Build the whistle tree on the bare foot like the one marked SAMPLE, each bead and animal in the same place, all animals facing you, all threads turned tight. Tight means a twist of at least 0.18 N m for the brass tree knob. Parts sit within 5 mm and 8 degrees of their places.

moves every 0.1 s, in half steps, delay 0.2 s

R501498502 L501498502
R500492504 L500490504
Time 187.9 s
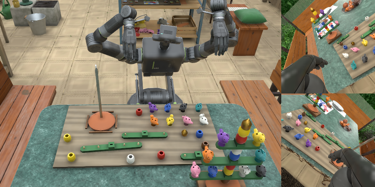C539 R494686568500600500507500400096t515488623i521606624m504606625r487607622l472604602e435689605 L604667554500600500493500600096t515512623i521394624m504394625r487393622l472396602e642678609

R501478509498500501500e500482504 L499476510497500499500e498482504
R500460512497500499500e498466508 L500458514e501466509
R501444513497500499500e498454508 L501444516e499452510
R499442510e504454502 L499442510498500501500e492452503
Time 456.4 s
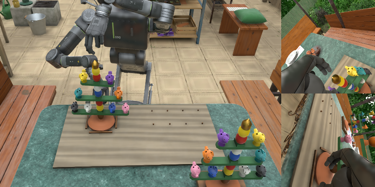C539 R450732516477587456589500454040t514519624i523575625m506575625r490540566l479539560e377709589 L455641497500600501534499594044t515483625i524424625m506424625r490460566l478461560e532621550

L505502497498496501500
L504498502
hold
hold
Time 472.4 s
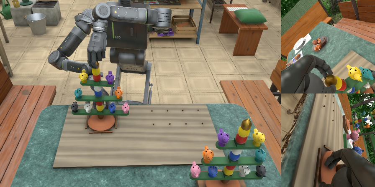C539 R451740511478586454589498455040t515519624i524575625m506574625r490540566l479539560e379712589 L455656493500600500516500599024t517472624i524433625m506434625r490457555l478458551e531625547

Ri500499500 Li498513496
L502496499500498500500t503477492m500511495
L502498499500490500500
L500498500500480500500
Rm500518504 L502498499500470500500
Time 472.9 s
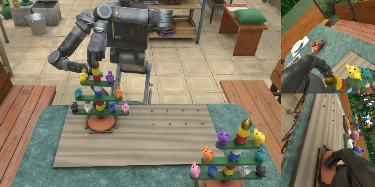C539 R451740511478586454589498455040t515519624i524574625m506574625r490540566l479539560e379712589 L455656493500600500519500598024t517472624i523433625m506434625r490457555l478458551e532626547

L502496499500468500500
L502496499500478500500
hold
Lt508476492i498514496m500514495
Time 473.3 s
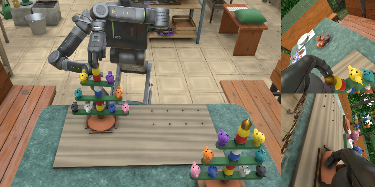C539 R451740511478586454589498455040t515519624i524574625m506574625r490540566l479539560e379712589 L455656493500600500504500600024t514472624i524433625m506433625r490457555l478458551e527624548

Lt509476492
hold
L503498498500512500500e510496501
L503498498500536500500t509477493i497513496m499513495
L503498498500540500500
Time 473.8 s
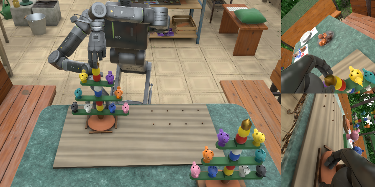C539 R451740511478586454589498455040t515519624i524574625m506574625r490540566l479539560e379712589 L455656493500600500498500600024t513472624i524434625m507433625r490457555l478458551e526624548

L502498499500524500500t506478493i497512496m499511495
Lt504478493
Lt502479493
Lt502478493
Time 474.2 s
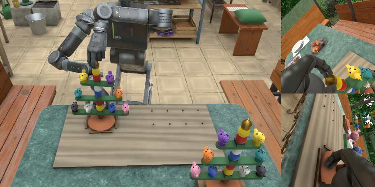C539 R451740511478586454589498455039t515519624i524574625m506574625r490540566l479539560e379712589 L455656493500600499519501598024t518472624i524434625m506434625r490457555l478458551e532625547

Rm501518504 L502496499501498502500t503477492i498513496m500511495
L502496499503488501500
L502496499502474499500t503476492i498514496
L500496500500466500500t503476492
R497514495m500519504 L503496501500464500500
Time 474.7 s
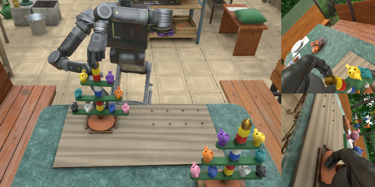C539 R451740511478586454589498455039t515519624i524574625m506574625r490540566l479539560e379712589 L455656493499600500517500599023t517472624i523433625m506434625r490457555l478458551e531625547

L504496500500476500500i498513496
Lt508477493
hold
hold
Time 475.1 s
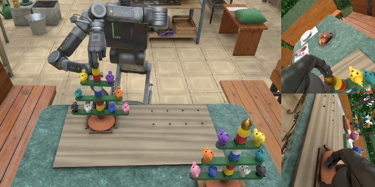C539 R450740511479586454589498455040t515519624i524574625m507574625r490540566l479539560e379712589 L455656493500600500496500600024t512472624i523434625m506433625r490457555l478458551e526624548

hold
L502496499500526500500e521500496
L502496499500548500500t508478493i498512496
L504496500500538500500
L500496500500516500500t504478493m500510496
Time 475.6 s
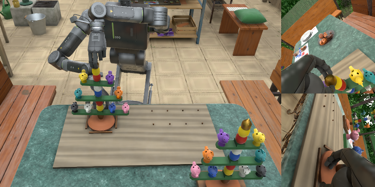C539 R450740511478586454589498455040t515519624i524574625m506574625r490540566l479539560e379712589 L455656493500600500497500600024t513472624i523434625m506433625r490457555l478458551e527624548

L498496501
Lt501477492i499514496
hold
Lt500488497i499507498m500505498
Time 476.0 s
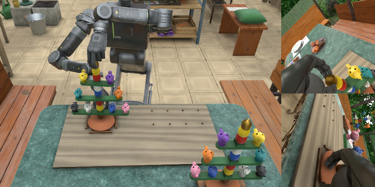C539 R451740511478586454589498454039t515519624i524574625m506574625r490540566l479539560e379712589 L455656493500600500519500598024t518472625i523433625m506435624r490457555l478458551e531626547

Lt501500500i499500500m500501500
Lt500501500i499499500m500499500
Rm500520503 Lt500502500i500499500m500499500
Lt500502500i500498500m500498499
Lt500503500i500498500m500498499
Lt499509500i500492500m500492500r500502504l500501503
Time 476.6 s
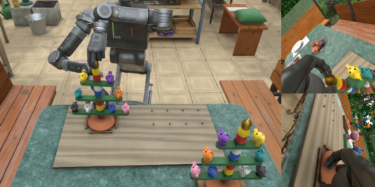C539 R451740511478586454589498454040t515519624i524574625m506574625r490540566l479539560e379712589 L455655493500600500519500598028t518474625i522430625m506432625r490457555l478458551e531625547

Lt498509500i501492500m501490500r500501503
Li501495500r500502507l501502506
Lt498503500i501499500m500498500r500501504l501501503
hold
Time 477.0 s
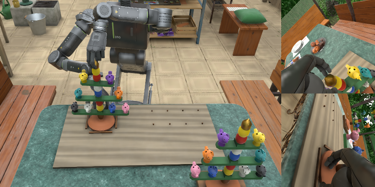C539 R450740511478586454589498454040t515519624i524574625m506575625r490540566l479539560e379712589 L455655493500600500519500598042t517481625i523424625m506424625r490458558l478459553e531625547

Rm500518503 Lr500500502l500500502
Rm500518503 Lm500501500l500500503
Rm500518504 Lr500500502l500500502
Lr500500502l500500502
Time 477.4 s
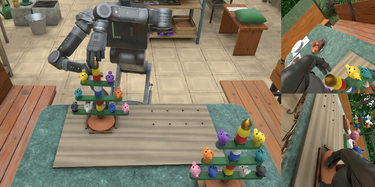C539 R450740511478586454589498454040t515519624i524574625m506575625r490540566l479539560e379712589 L455655493500600500519500598047t515484625i524422625m506422625r490459563l478461557e531625547

Rm500517504
R499504498 L502488496r500500502
R498486508 L502466496
R500468519 L506442499l501500500
R502450529m500510501 L517428501
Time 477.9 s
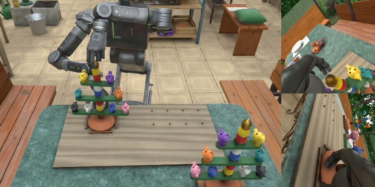C539 R450740512478586455589499454041t515519624i524574625m506577627r490540566l479539560e379712589 L455654493500600500519500598047t515484625i524422625m506423625r490459566l478461559e531625547

R503442543m500489498 L533422503e503466519
R505440556m500485497 L553418505e517464520
R503450557m500485496 L559426503
R502462548m500493498 L550442501
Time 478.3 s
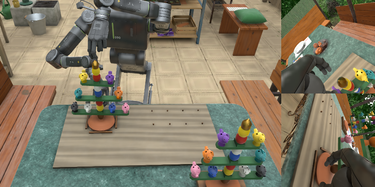C539 R450730518477587455589500454045t514519624i524574625m506585628r490540566l479539560e377709589 L459640492500600500519500598047t515484625i524422625m506423625r490459566l479461559e530620550

R502476529 L531466500
R500488512 L514486500
hold
R501498502
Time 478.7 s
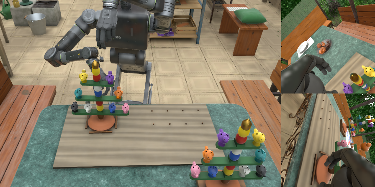C539 R450724526477586455589500454040t514519624i524574625m506575625r490540566l479539560e374707590 L467630492500600500519500598047t515484625i524422625m506423625r490459566l479461559e534615553

hold
hold
hold
L502498503
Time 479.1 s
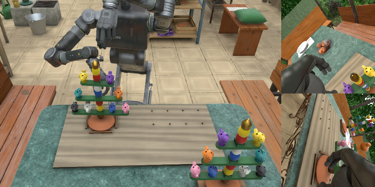C539 R450723526477587456589500454040t514519624i524574625m506575625r490540566l479539560e374707590 L468630492500600500519500598047t515484625i524422625m506423625r490459566l479461559e534615553

hold
hold
L502500503
hold
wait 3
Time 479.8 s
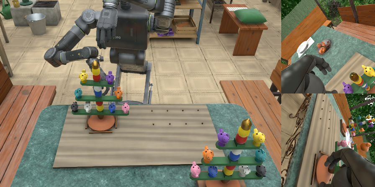C539 R450724526477587456589500454040t514519624i524574625m506575625r490540566l479539560e374707590 L468630493500600500519500598047t515484625i524422625m506423625r490459566l479461559e534615553

hold
hold
hold
hold
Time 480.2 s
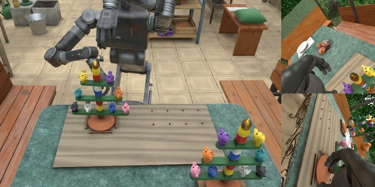C539 R450724526477587456589500454040t514519624i524574625m506575625r490540566l479539560e374707590 L468630493500600500519500598047t515484625i524422625m506423625r490459566l479461559e534615553

hold
hold
hold
hold
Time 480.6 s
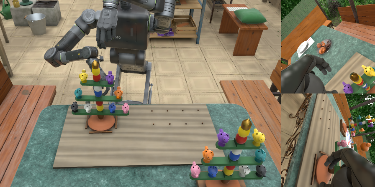C539 R450724526477587456589500454040t514519624i524574625m506575625r490540566l479539560e374707590 L468630493500600500519500598047t515484625i524422625m506423625r490459566l479461559e534615553

done
